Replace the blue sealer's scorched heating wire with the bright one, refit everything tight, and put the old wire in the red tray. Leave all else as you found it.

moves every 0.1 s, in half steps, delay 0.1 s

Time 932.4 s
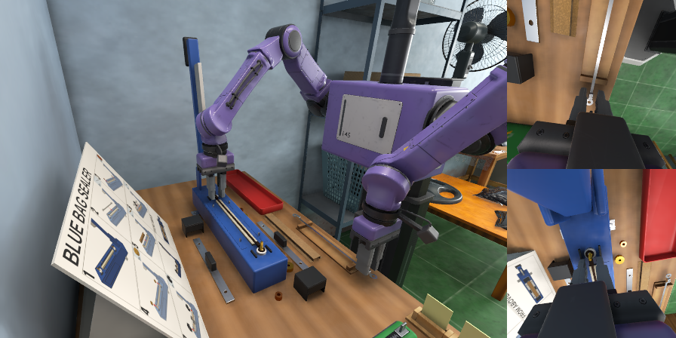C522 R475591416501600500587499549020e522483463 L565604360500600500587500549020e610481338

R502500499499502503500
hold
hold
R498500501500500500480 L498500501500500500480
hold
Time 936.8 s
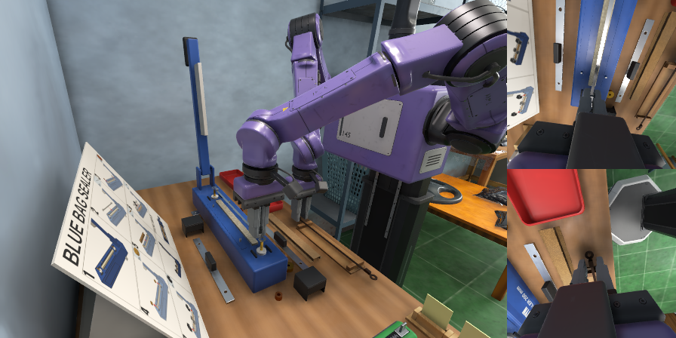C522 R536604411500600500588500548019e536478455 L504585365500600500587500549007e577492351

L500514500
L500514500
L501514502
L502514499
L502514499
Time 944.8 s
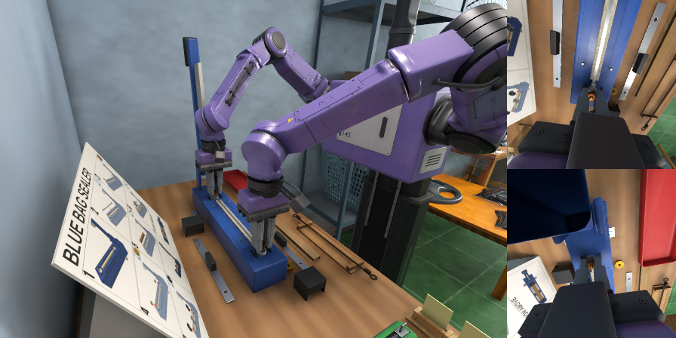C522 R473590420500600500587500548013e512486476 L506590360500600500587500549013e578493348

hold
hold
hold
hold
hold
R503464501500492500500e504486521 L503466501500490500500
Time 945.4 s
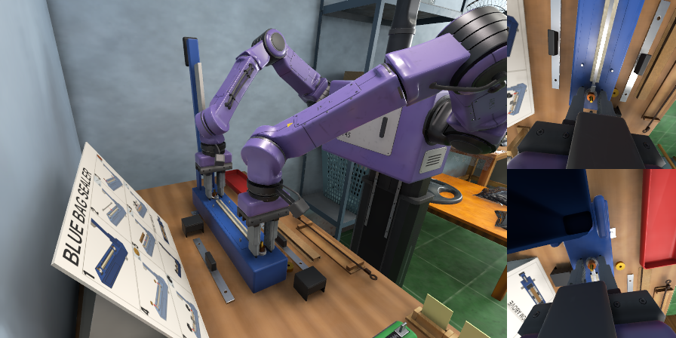C522 R473591420500600500587500548027e512486476 L506591360500600500587500549027e578494348

R508434498500478500506 L510436502500474500506
R533434494500440500500 L531436508500438500500
R562464490500402500500e501486536 L557466513500400500500
R580504485500374500500e487504531 L569504516499374498500
R581532483500364500500e476520524 L567530512499362498500
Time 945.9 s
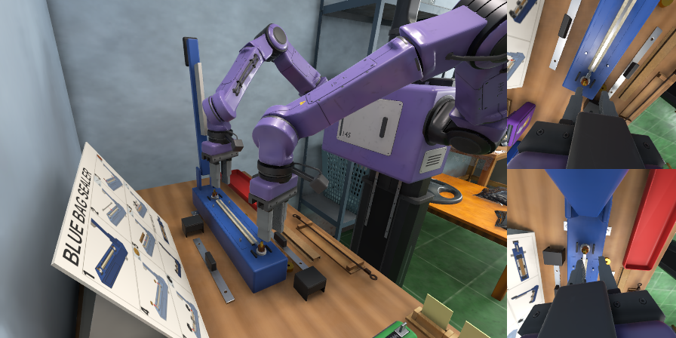C522 R482582419499600500553500585029e512483483 L514583362499600500552500586033e584482353

R573554485500364500500e468536512 L553550511499362498500
R562566488500368500500e464548505 L539564507500366500500
R547568491499384498500e464554501 L524568503500384500500
R532566492499404498500e469552496 L513564502500410500500
R518556495500440500500e478542491 L504554500500446500500
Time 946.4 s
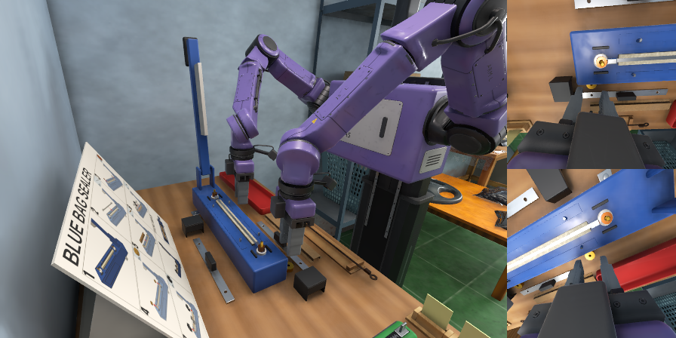C522 R494596416500600500463500593033e505492484 L522596364500600500462500592033e579479366

R508544498500470500500 L501544502500474500500
R504526498 L500526500
hold
hold
hold
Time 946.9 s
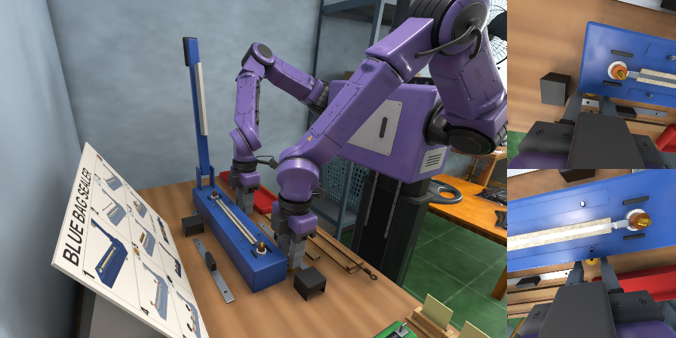C522 R495601416500600500451500587033e503496482 L522602364500600500451500587033e575482367

R498516501 L500518500
R498532501 L500532500
R500538500 L500538500
R500532500 L500532500
R501518502
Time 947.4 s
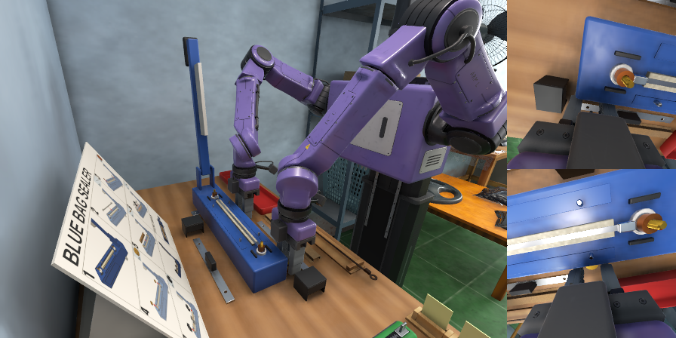C522 R495607416500600500451500587033e503499480 L522607364500600500451500587033e573485367

L501508502
hold
hold
R500500500500500500484 L500500500500500500484
hold
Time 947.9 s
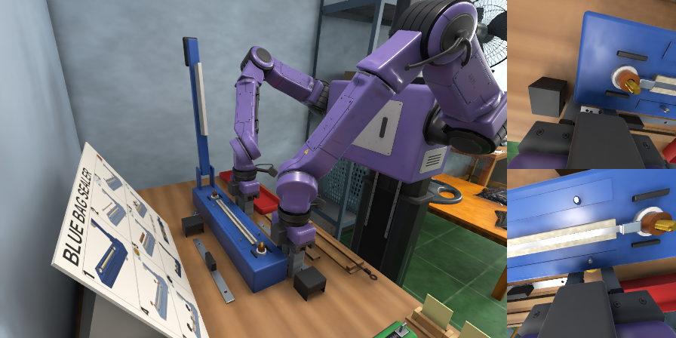C522 R495608416500600500451500587031e502499480 L522608364500600500451500587024e572486367

hold
R500500500
hold
L500500500500500500490
R500500500500500500490
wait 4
R500464500500494500500 L500464500
R497426499500484500500e508470532 L500428500500492500500
R486390503500450500500e503470555 L496390500500456500500
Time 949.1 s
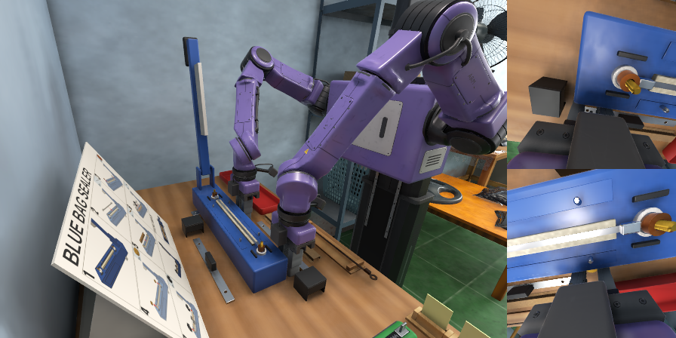C522 R495607416500600500451500587023e503498480 L522607364500600500451500587024e573485367

R466378509500418500500e495486568 L490376498500416500500
R431394515502396499500e487508565 L460386492500390500500
R403420521502392499500e480528553 L430412487502386499500
R397460522502404499500e478540536 L415456483502400499500
R408490518500422500500e480542522 L422494484500422500500
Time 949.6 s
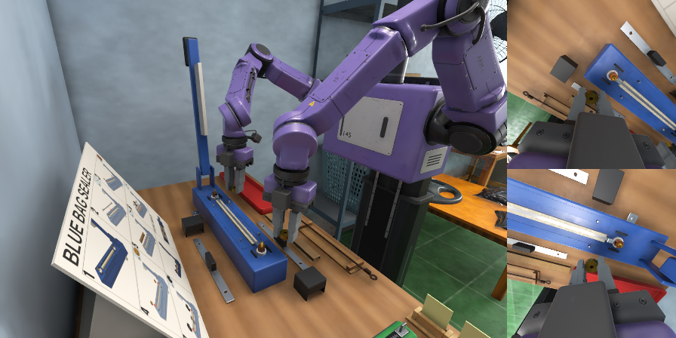C522 R483583418500600500408500539023e500498495 L515582362500600500408500539024e577476377

R440512511501452502500e486534507 L450518490500452500500
R471522506 L477524494
R492516502 L496518497
hold
R500502500
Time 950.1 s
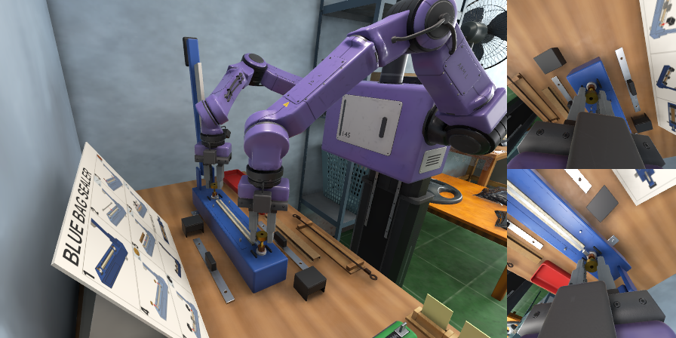C522 R473585420500600500401500512023e498503495 L506585360501600500401500512024e572481378

hold
hold
L500500500
R500500500 L500500500
R500502500 L498502501
R500506500 L498508501
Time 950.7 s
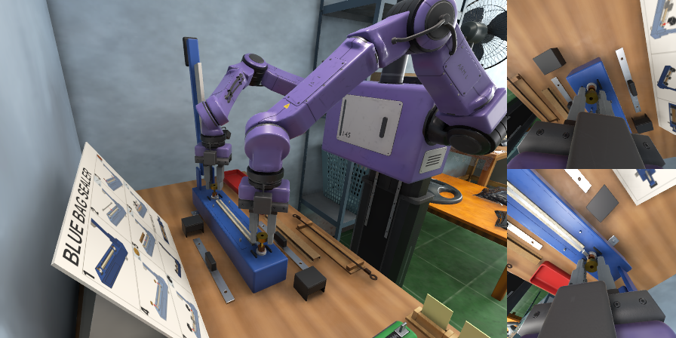C522 R473586420500600500401500512023e498503495 L506586360500600500401500512024e572482378

R500510500 L498512501
R500512500 L500514500
R500512500 L500514500
R500510500 L500512500
R500506500
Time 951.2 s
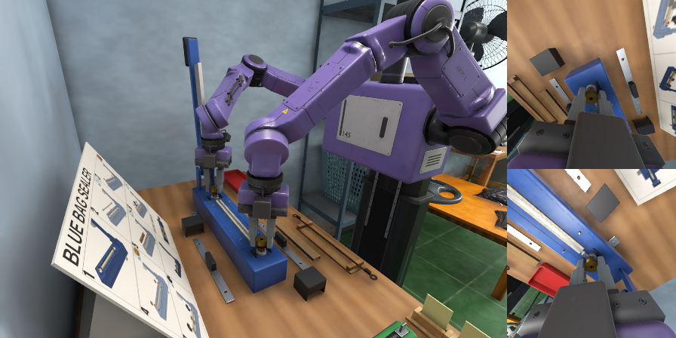C522 R473588420500600500401500512023e498504495 L506588360501600500401501512024e571483378

hold
hold
R500502500500548500500 L501502502500550500500
R502502499499598498500e511476487 L501502502501598502500e513500455
R502502499500634500500 L501502502501634502500
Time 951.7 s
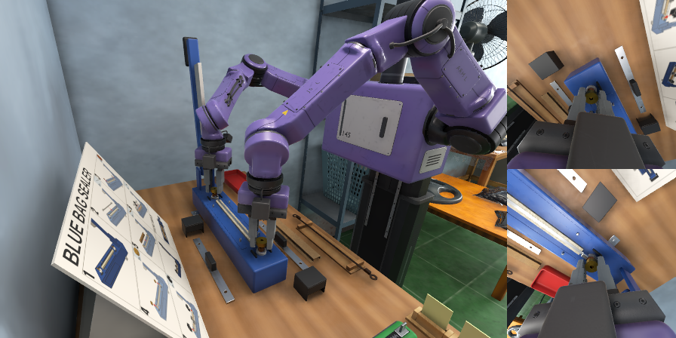C522 R473588420500600500404500526023e498504494 L506588360500600500404500527024e571483377

R502502499500644500500e518464477 L501502502500644500500
R502502499500646500500 L501502502500648500500
R502502499500648500500 L501502502500650500500
R500502500500648500500e525460467 L501502502502650499500
R500502500500648500500 L501502502502648499500
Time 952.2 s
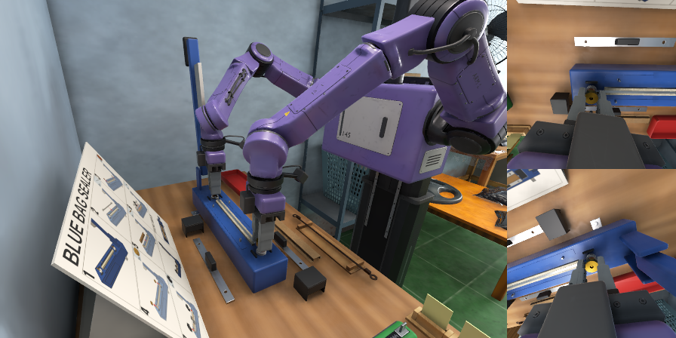C522 R473588420500600500490500599023e504493487 L506589360500600499489501599024e575485362

R500502500500646500500e530464462 L501502502502648499500e517530433
R500502500500646500500 L500502500500648500500
R500502500500646500500e536468457 L500502500500650500500
R500502500500648500500 L500502500500648500500
R500502500500648500500 L500502500500648500500
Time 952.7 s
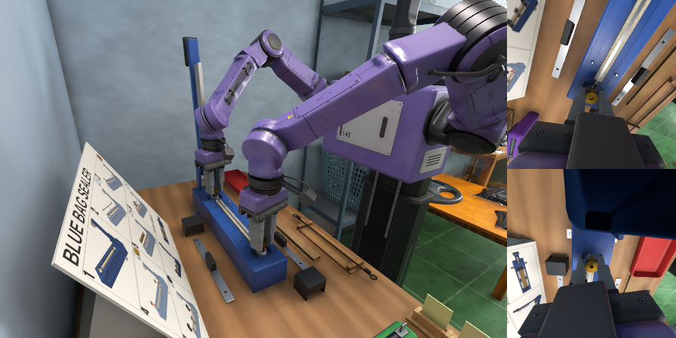C522 R473588420500600500585500553023e511486478 L506589360500600500584500554024e578492350

R502502499502646499500e557472428 L500502500500648500500
R503502501502646499500e576478404 L500502500500650500500
R500502500503638501500e579488400 L500502500500640500500
R500502500503598501500 L500502500500600500500
R500502500503542501510 L500502500500544500510
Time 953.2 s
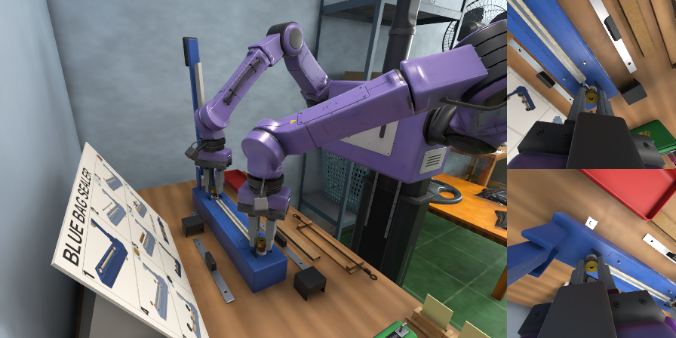C522 R473588420500600500589500455023e525482461 L506589360500600500589500455024e581500341

R500502500500466500508 L500502500500468500508
R501502502500406500500 L501502502500408500500e494478519
R501500502500368500500 L500500500500370500500
R501498502500356500500 L501498502500358500500
R500498500500354500500 L500498500500354500500
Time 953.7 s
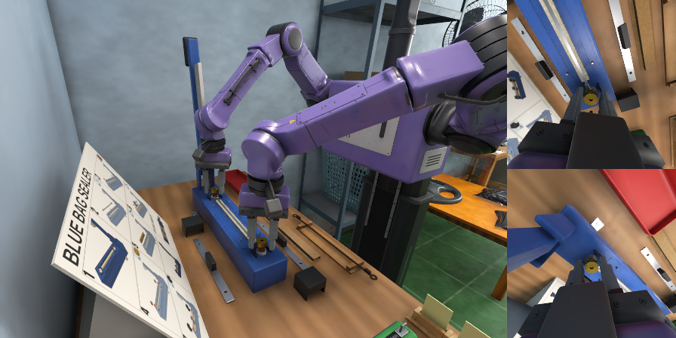C522 R473589420500600500599500514031e521482466 L506589360500600500599500513032e579495346

R500500500500354500500e459512551 L500498500500352500500
R500500500500354500500 L499500498500352500500
R500500500498354501500 L499500498500354500500e486472548
R500500500498354501500 L500498500502354499500
R500500500500354500500e460528550 L502500499502354499500
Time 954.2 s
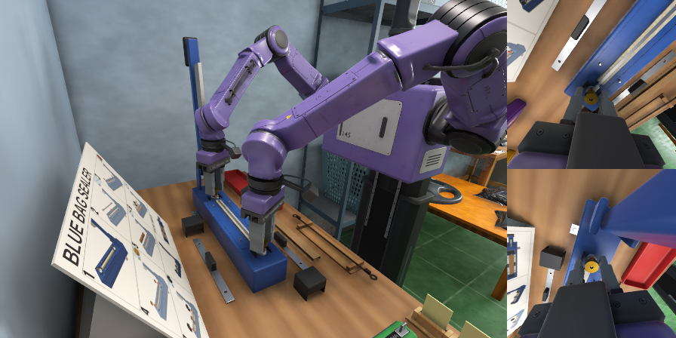C522 R473589420500600500531500595031e512485477 L506589360500600500532500595032e576487357

R500500500500354500500 L500498500500354500500
R500500500500354500500 L500500500500354500500
R500500500500354500500e466538543 L500500500500354500500
R500500500500354500500 L500500500500354500500
R500500500500354500500 L500500500500354500500
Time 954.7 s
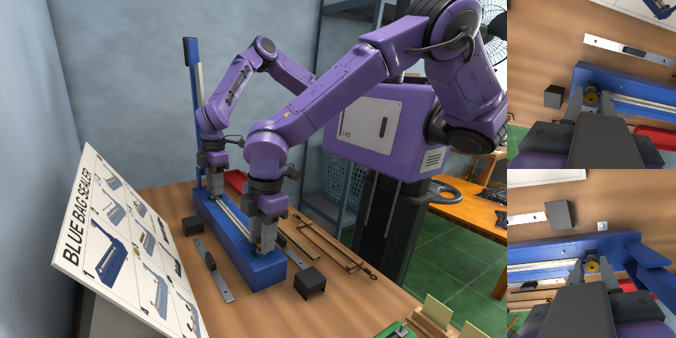C522 R473589420500600500437500577031e506491485 L506589360500600500437500578032e573484367

R500500500500362500500e475540533 L500498500500362500500
R500500500500402500500 L500498500500402500500
R500500500500458500485 L500500500500458500485
R500500500500534500500 L502500499500534500500
R502500499500594500500e516474478 L502500499500594500500
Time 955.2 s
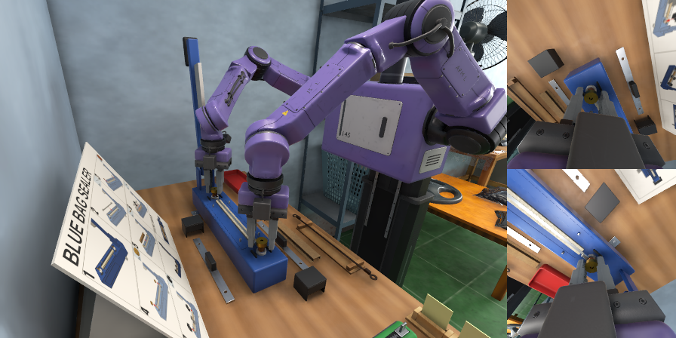C522 R473589420500600500401500515022e501498491 L506589360500600500401500516032e571483378

R502500499500630500500 L502502499500630500500
R502500499500644500492 L500502500500644500500
R500500500500646500500e531462459 L500502500500646500500e517512433
R500500500500648500500 L500502500500648500500
R500500500500648500500e532468458 L500502500500646500500
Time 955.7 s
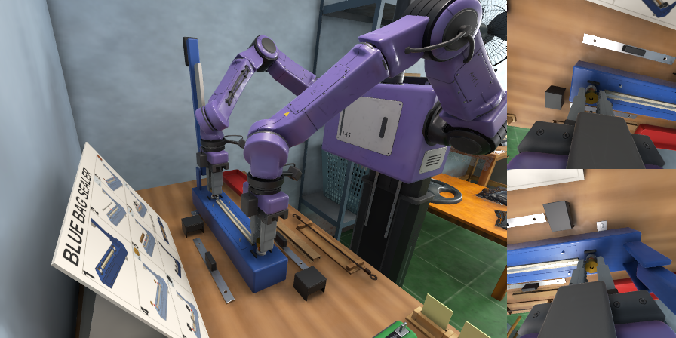C522 R473589420500600500457500590022e506491484 L506589360500600500458500591024e573484367

R500500500500648500500 L500502500500646500490
R500500500502646499500 L500502500500648500500
R500500500502646499500e538478451 L498502501500648500500
R500500500502646499500 L498502501500648500500
R500500500501646502500 L499502503500646500500
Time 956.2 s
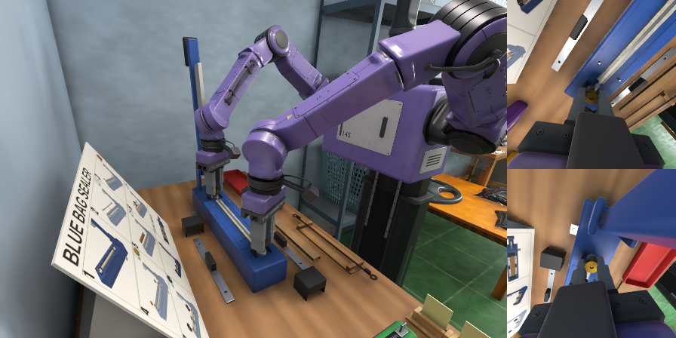C522 R473589420500600500563500578022e514484474 L506589360500600500563500578024e577489354

R500500500503646501500 L499500503500646500500e515542447
R500500500502646499500 L501500502500646500500
R500500500500646500500e537496454 L501500502502648499500
R500500500500638500500 L501500502502640499500
R500500500501598502500 L501500502502598499500
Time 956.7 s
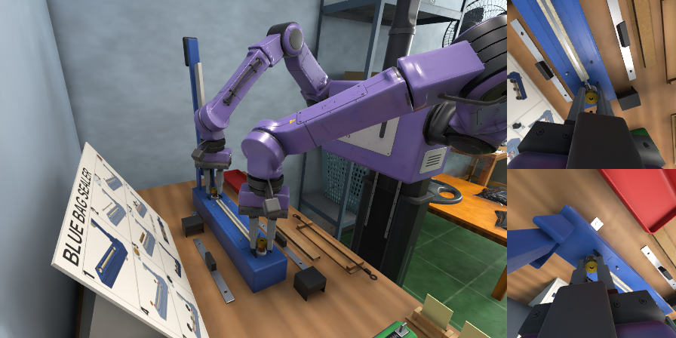C522 R473589420500600500598500479022e523482464 L506589360500600499598500478024e580497343

R500500500501542502510 L501500502500542500510
R501500502500466500500 L501500502500466500508
R501500502500406500500 L501500502500406500500e493478522
R501500502500370500500 L499500503500370500500
R498500501500356500500e460504550 L499500503500358500500
